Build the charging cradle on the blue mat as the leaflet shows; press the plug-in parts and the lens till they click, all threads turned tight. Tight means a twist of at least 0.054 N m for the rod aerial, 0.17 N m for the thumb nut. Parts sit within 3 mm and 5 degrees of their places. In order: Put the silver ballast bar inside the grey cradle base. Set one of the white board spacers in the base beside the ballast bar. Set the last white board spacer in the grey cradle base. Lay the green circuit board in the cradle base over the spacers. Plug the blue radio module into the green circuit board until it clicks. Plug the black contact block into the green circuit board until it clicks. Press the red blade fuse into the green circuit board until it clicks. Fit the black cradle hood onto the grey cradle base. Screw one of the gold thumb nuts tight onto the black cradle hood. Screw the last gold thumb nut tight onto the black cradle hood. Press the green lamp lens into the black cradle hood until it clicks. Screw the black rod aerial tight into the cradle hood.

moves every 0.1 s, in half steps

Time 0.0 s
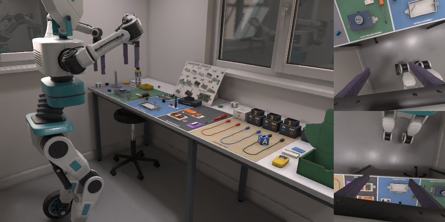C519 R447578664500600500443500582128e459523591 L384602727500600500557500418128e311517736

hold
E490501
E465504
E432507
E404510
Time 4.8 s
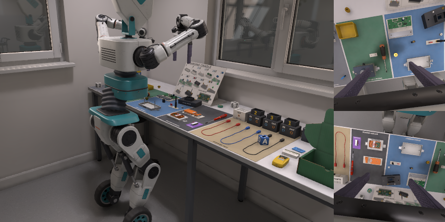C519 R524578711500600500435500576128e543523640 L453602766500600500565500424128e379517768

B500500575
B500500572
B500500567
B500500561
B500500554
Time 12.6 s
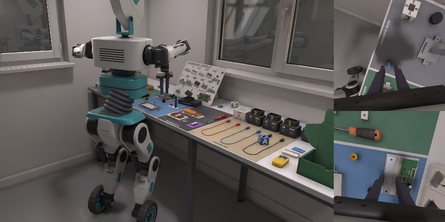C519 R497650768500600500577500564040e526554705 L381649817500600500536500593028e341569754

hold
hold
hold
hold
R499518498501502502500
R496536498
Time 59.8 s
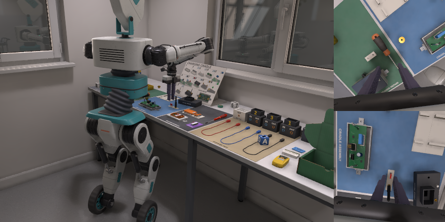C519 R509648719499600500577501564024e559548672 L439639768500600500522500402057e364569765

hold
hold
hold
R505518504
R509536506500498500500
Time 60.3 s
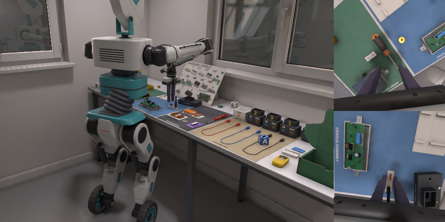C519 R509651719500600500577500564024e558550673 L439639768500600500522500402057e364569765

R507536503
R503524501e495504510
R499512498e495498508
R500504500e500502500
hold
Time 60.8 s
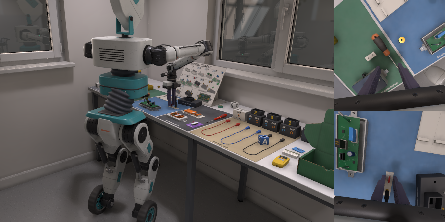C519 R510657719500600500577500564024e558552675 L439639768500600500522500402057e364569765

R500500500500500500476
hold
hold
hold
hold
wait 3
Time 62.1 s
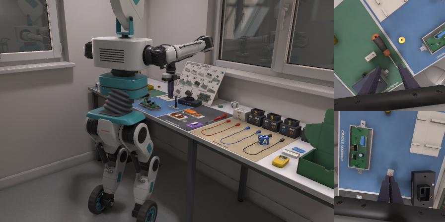C519 R508640719501600502577498564004e558544671 L439639768500600500522500402057e364569765

R413460470502500496500e467462542
R398482465
R395492464501498497500
R399510464502498499500
R412528468503500498500
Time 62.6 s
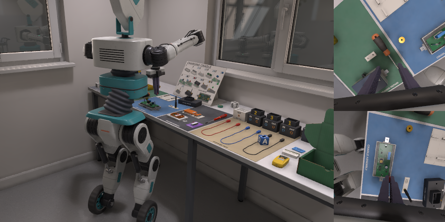C519 R481635709505600504576493565004e544538688 L439639768500600500522500402057e364569765

R445542480
R479550492
R494538499501500502500
R500520500e494506506
R501508502
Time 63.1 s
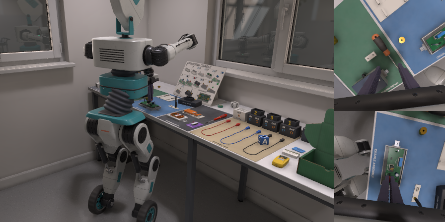C519 R474645707506600505576492565004e536544697 L439639768500600500522500402057e364569765

hold
hold
hold
R500512500500502500500
R500526500
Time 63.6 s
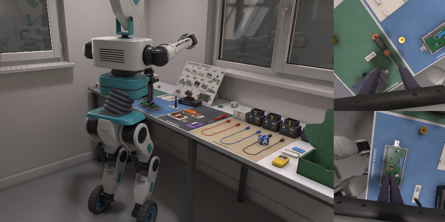C519 R474647707506600505576492564004e536544697 L439639768500600500522500402057e364569765

R500524500
R502514499
hold
R500502500
hold
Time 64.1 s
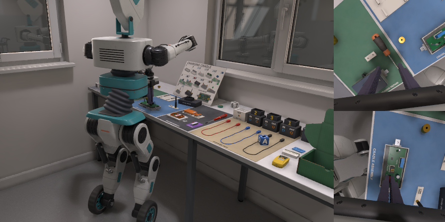C519 R474650707506600505576492564004e536547698 L439639768500600500522500402057e364569765

hold
hold
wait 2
R500502500498500501500
R501502502496500505510
hold
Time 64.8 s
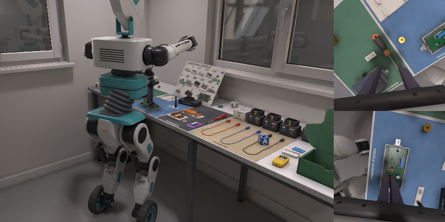C519 R474650707504600504577495564004e537547697 L439639768500600500522500402057e364569765

hold
hold
R500498500
R499482503499488498500
R498466508497472499540
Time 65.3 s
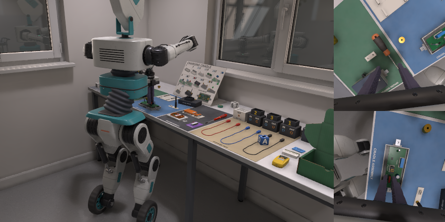C519 R474649707504600503574495567014e537546697 L439639768500600500522500402057e364569765

R497470514493446500540
R497482521488424500520
R496492524488414503500
R496500524489412505500e494504506
R496508519490416506500e489510509
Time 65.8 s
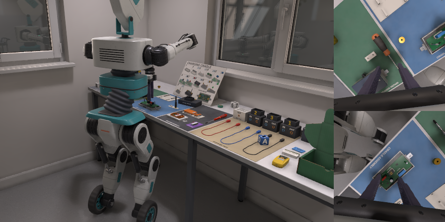C519 R473644713502600496515504599055e537544697 L439639768500600500522500402057e364569765

R496514517490428506500
R497520511495456503500
R499522503501484502500
R502522499506496501500
R502520499510500501500
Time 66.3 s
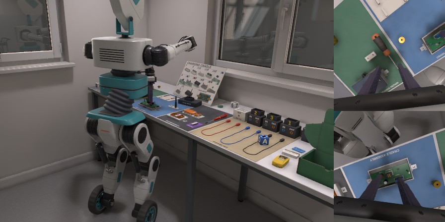C519 R473648715501600494479506598055e536547699 L439639768500600500522500402057e364569765

R502526496514500503500
R504532495514500503500
R504530495508500502500
R502528496
hold
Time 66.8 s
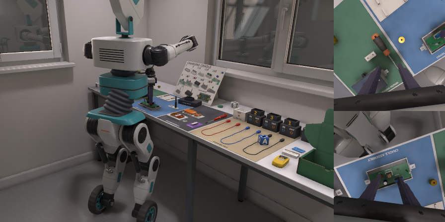C519 R473649715500600503479497598055e537547697 L439639768500600500522500402057e364569765

hold
R501512497
R500498500
R500482500
R500468500
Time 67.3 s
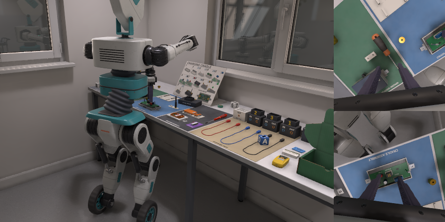C519 R473647715500600503479497598055e538546697 L439639768500600500522500402057e364569765

R500476500
hold
hold
hold
R498516501
R498532501
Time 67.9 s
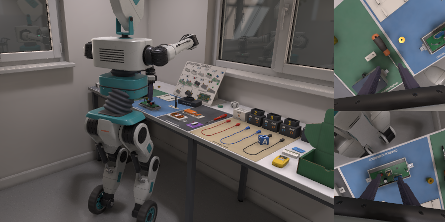C519 R472646715500600503479497598055e538545696 L439639768500600500522500402057e364569765

R500530500
R501520497
R500512496e499502503
R496514493e496502505
hold
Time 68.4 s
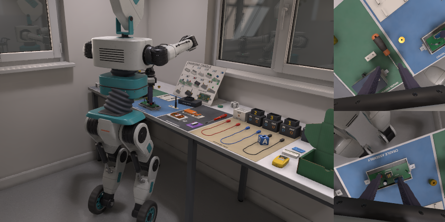C519 R472649715500600503479497598055e537547698 L439639768500600500522500402057e364568765

R496512493
R497500495
R499488498
R502476503
R503474505
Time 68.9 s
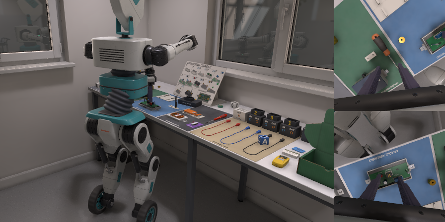C519 R472647715500600503479497598055e537545697 L439639768500600500522500402057e364569765

R504484502
hold
hold
hold
R508468502500510500503
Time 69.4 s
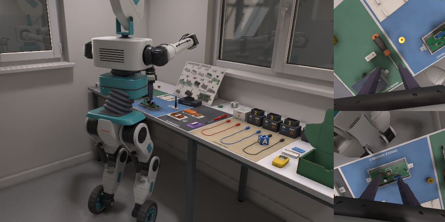C519 R473644715500600503480497598055e538544696 L439639768500600500522500402057e364569765

R523440507500520500500
R563446517498530501500
R602466528498536501500e564480425
R623482531498538501500
R626488532498538501500
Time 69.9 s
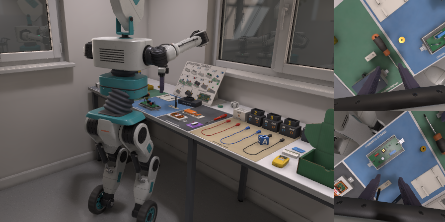C519 R496633721499600502511498599058e551538680 L439639768500600500522500402057e364569765

R626492532497536499500
R624492533499536498500
R624492533499538498500
R624494533499538498500e516504466
R621508531499538498500e510508482
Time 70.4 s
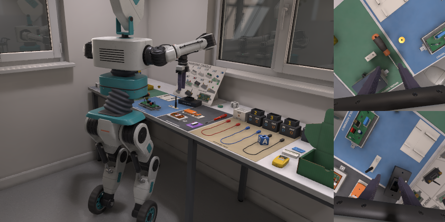C519 R531631731499600501546500589058e560541665 L439639768500600500522500402057e364569765

R607524527499540498500
R567546517499530498500
R526556507501518497500
R504538502501508497500
R498514501
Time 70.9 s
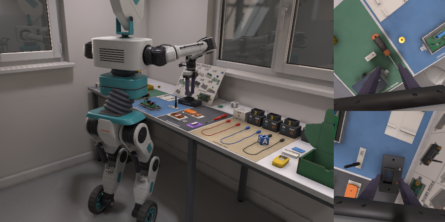C519 R544641733500600500563501578058e561547665 L439639768500600500522500402057e364569765

hold
hold
R498524497
R497546495
R498546497
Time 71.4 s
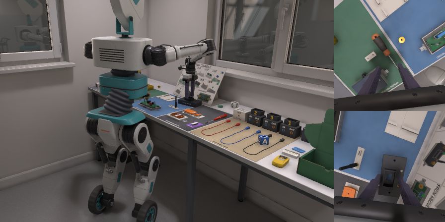C519 R543647733500600500563500578058e561549666 L439639768500600500522500402057e364569765

R499532498
R500516500
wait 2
R500498500500500500475
R500500500
hold
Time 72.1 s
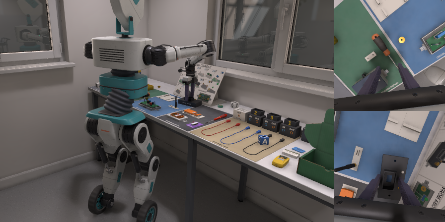C519 R543650733500600500563500578048e561551667 L439639768500600500522500402057e364568765

hold
hold
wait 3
R500466500
R500430500500502500500e500462486
R497398499500504500500
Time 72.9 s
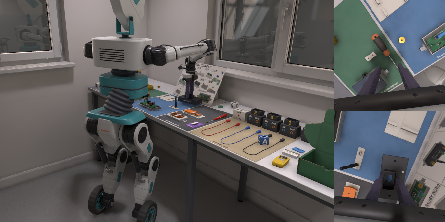C519 R543643733500600500563500578039e562547665 L439639768500600500522500402057e364568765

R491384496500506500500
R458396486500508500500
R424424472499508498500
R398462462499508498500e488466503
R385492456498508501500e487474513
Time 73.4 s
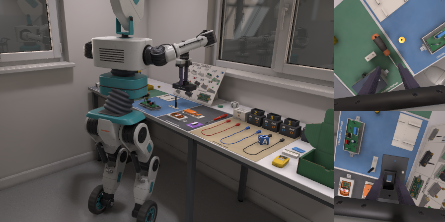C519 R528620727501600501568499573039e560536661 L439639768500600500522500402057e364569765

R379506453499508503500e481478526
R379506453499508503500
R380506455499506503500
R378506456499506503500
R377510454498508501500
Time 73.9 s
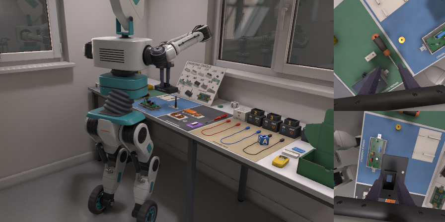C519 R495621714501600501573499568039e552529673 L439639768500600500522500402057e364569765

R384516457498508501500e436478575
R413538467499506503500e444496566
R448556481499506503500e462516552
R477548493
R493526500
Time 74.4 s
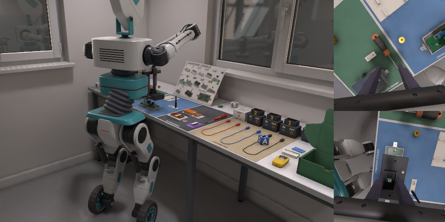C519 R475631707501600500577500564039e539529689 L439639768500600500522500402057e364569765

hold
hold
R498500501
hold
R498500504
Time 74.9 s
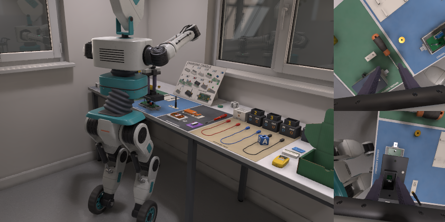C519 R475633707500600500577500564039e539530690 L439639768500600500522500402057e364569765

R486506518
R472512531
R472522531
R482532523503500501500
R491540513
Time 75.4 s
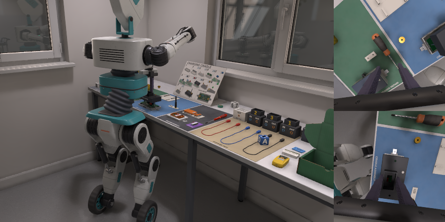C519 R470638713500600500577500563039e533534696 L439639768500600500522500402057e364569765

R498540504
R500530500
R500518500
R500514500
R500514500
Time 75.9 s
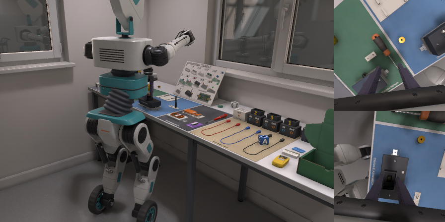C519 R469645714500600500577500563039e532539699 L439639768500600500522500402057e364569765

R500510500
hold
hold
R500502500500500500510
R500502500500500500509
hold
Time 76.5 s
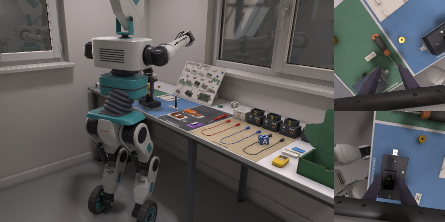C519 R469647714500600500577500564049e532540699 L439639768500600500522500402057e364569765

hold
R500484500
R500458500e504468488
R517440504 L513500494500488500485
R545436515 L537500484500468500500
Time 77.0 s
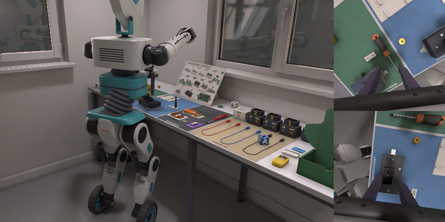C519 R472637715500600501577500564048e534534696 L441639767500600500529500404057e365569765

R574454527 L565498471500444500500e566502511
R597488534 L587498462500424500500e586504510
R608510536 L587508462500414500500e589512503
R609516535 L571530467500410500500e573522497
R608516536 L547546477500424500500
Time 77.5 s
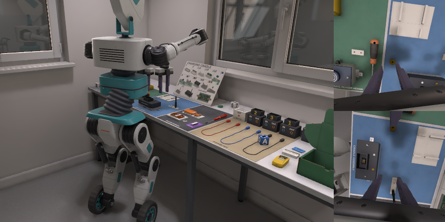C519 R499635724499600500577500564048e550535681 L462643758499600500586501449042e387571766

R605516536 L522554491499450498500
R587512530 L506544499501472497500
R563508522 L502520499
R536504513
R515502505 L500500500
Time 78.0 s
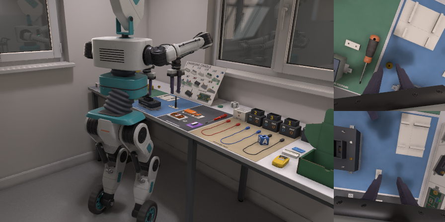C519 R517638730500600500577500564048e556540673 L464650757500600500594500465042e390577765

hold
hold
hold
L500520500
L500538500
L500536500
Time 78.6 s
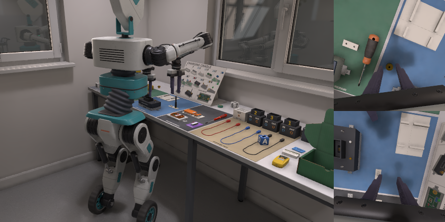C519 R517638730500600500577500564048e556540673 L464654758500600500594500465042e389579764

L500524500
L500514500
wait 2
L500498500500500500475
hold
L500500500
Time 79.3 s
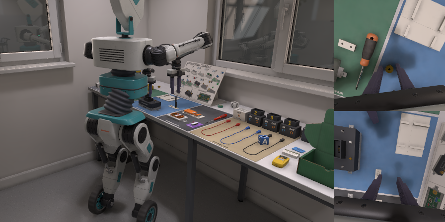C519 R517638730500600500577500564048e556540673 L464658758500600500594500465042e390581764

hold
hold
hold
hold
hold
L500472500500496500500
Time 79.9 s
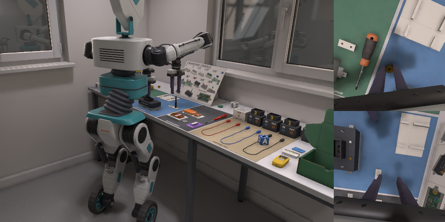C519 R517638730500600500577500564048e556540673 L464658758500600500594500465023e390581764

L499440498500490500500
L499410491500470500500e499458510
L498400475498450501500e505456508
L496416441498444501500e508472505
L492444408498442501500e519486500
